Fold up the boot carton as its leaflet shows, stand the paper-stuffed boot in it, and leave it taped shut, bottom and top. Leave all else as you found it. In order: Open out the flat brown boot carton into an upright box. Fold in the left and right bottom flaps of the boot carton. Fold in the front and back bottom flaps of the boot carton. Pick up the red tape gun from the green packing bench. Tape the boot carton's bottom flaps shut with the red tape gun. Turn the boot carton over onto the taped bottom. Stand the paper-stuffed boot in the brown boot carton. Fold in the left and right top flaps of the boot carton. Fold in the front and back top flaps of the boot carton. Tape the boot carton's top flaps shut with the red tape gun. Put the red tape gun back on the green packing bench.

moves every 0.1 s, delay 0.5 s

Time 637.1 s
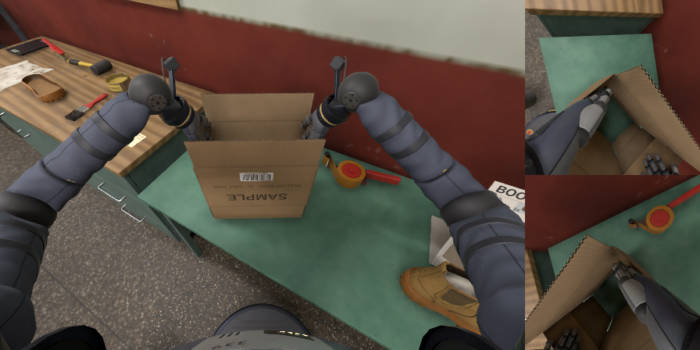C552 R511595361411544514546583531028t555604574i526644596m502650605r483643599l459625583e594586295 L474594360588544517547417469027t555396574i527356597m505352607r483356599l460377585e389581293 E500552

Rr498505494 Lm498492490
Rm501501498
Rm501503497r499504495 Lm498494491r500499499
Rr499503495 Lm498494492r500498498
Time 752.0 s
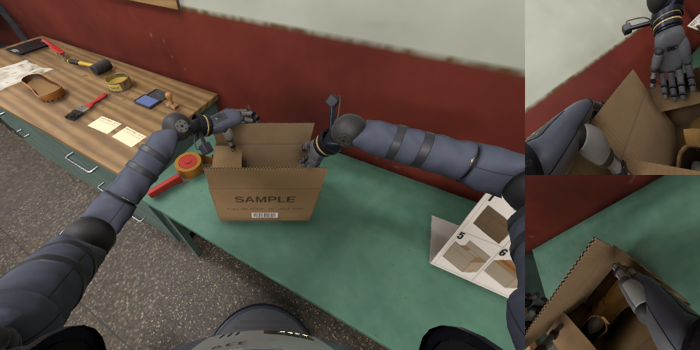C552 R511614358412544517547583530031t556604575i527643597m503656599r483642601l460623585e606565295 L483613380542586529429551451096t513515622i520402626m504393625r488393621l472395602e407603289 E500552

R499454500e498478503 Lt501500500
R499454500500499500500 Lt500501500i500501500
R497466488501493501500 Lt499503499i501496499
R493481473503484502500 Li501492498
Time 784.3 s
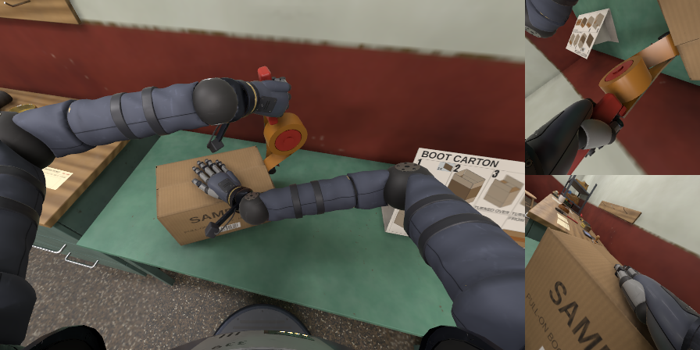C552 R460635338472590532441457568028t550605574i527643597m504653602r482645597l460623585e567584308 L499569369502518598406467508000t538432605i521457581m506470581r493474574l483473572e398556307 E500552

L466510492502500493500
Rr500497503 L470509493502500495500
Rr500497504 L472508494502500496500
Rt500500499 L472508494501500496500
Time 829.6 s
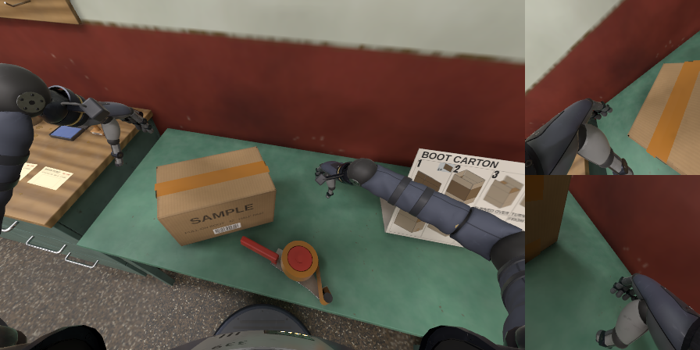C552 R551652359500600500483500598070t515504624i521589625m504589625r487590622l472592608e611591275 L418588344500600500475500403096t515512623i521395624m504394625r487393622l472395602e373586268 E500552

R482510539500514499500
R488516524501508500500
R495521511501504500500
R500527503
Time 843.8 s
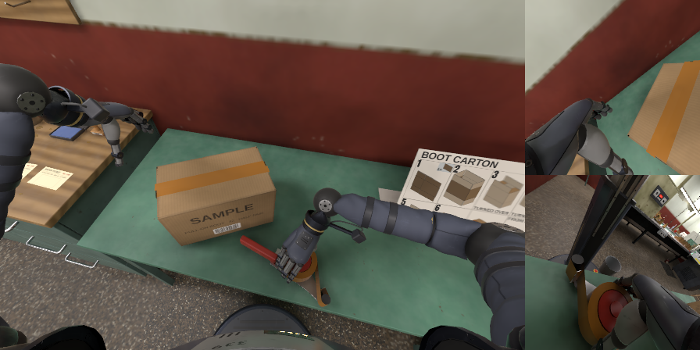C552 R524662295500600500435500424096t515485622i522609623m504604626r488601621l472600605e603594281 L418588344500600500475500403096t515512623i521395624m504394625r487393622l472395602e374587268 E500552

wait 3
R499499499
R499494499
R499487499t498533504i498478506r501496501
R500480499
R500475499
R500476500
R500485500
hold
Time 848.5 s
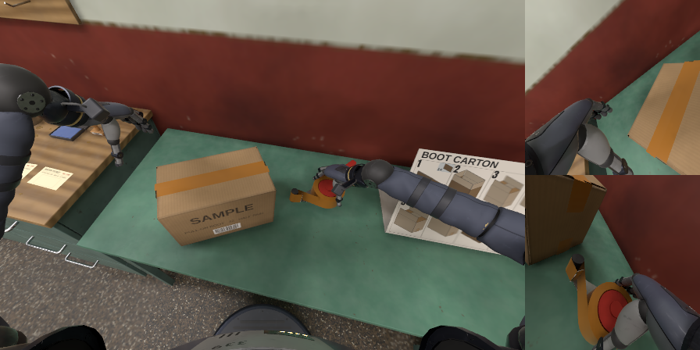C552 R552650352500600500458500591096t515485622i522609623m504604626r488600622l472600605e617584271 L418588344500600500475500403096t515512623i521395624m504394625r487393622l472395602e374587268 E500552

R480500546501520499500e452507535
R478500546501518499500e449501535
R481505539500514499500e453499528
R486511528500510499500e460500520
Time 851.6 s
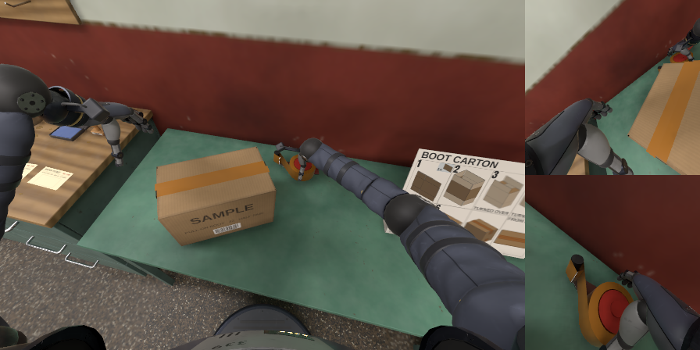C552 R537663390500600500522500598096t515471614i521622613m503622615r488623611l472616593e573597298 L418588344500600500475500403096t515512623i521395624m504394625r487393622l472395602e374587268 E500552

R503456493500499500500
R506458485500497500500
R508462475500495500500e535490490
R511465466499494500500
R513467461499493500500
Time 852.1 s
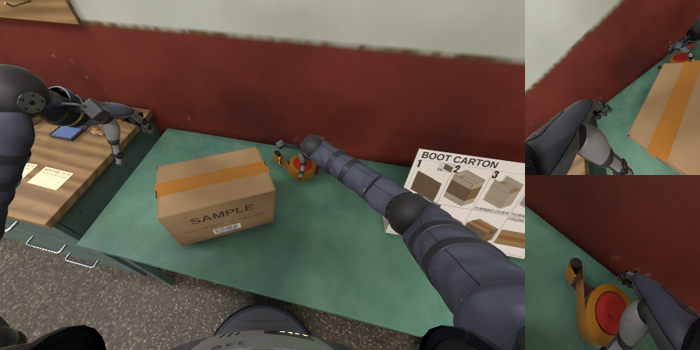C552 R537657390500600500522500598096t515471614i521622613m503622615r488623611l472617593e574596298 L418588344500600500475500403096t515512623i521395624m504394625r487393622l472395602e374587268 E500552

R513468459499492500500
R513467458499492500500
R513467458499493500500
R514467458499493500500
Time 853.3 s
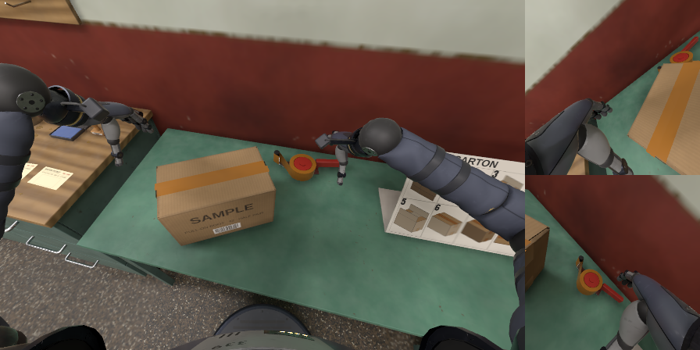C552 R549615352500600501498499600096t515471614i521622613m503622615r488623611l472617593e613582279 L418587344500600500475500403096t515512623i521395624m504394625r487393622l472395602e374587269 E500552

hold
hold
hold
hold
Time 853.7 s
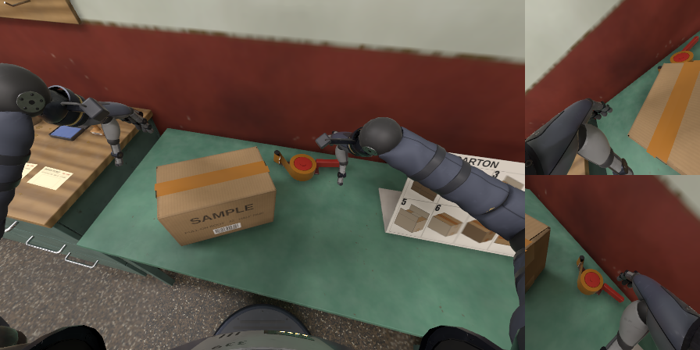C552 R549615352500600500498500600096t515471614i521622613m503622615r488623611l472617593e613581279 L418588344500600500475500403096t515512623i521395624m504394625r487393622l472395602e374587268 E500552

hold
hold
hold
hold
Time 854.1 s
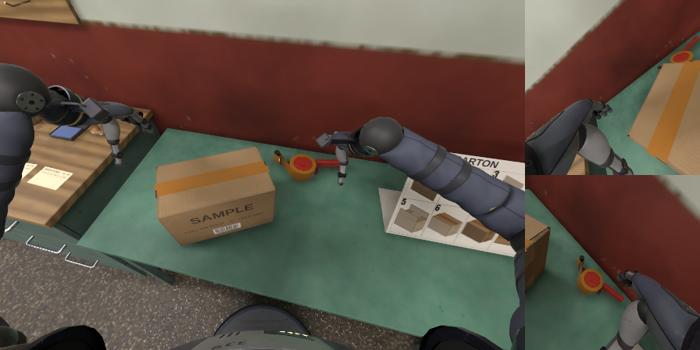C552 R549615352500600500498500600096t515471614i521622613m503622615r488623611l472617593e614581279 L418588344500600500475500403096t515512623i521395624m504394625r487393622l472395602e374587268 E500552

hold
hold
hold
hold
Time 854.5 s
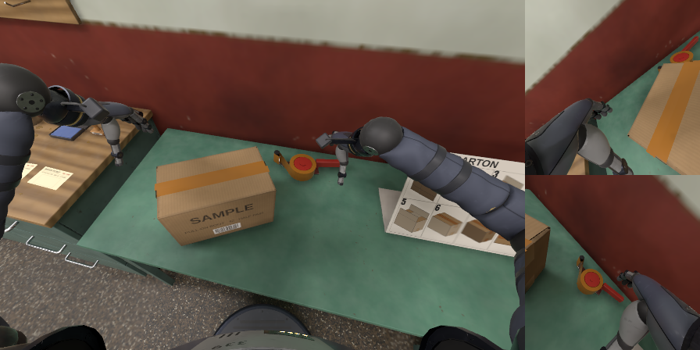C552 R549615352500600500498500600096t515471614i521622613m503622615r488623611l472617593e614581279 L418588344500600500475500403096t515512623i521395624m504394625r487393622l472395602e374587268 E500552

done
